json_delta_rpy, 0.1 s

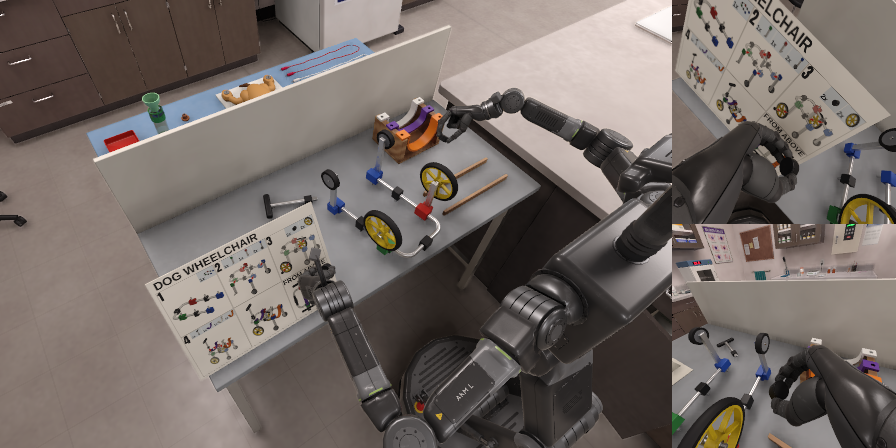R 603 -164 242, -8 66 -74, 99 16 4, 19, tips 15 29 124, 23 63 126, 6 62 125, -10 43 56, -22 42 51. L 420 424 203, 38 -74 -55, -54 -66 52, 21, tips 15 -28 124, 24 -64 125, 7 -64 125, -10 -43 56, -22 -42 51. Base. Camera -42 749 1179, 47 -36 -81, -57 -82 3

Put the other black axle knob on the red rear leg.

{"right": {"position": {"x": -2.1, "y": 2.3, "z": -2.1}, "rotation": {"roll": 2.1, "pitch": 0.3, "yaw": 0.0}, "grip": 0.04}, "left": {"position": {"x": -1.6, "y": -5.2, "z": -0.8}, "rotation": {"roll": -3.3, "pitch": 1.9, "yaw": 0.6}, "grip": 0.06, "thumb": {"thumb_x": 0.4, "thumb_y": 1.2, "thumb_z": 0.6}}}
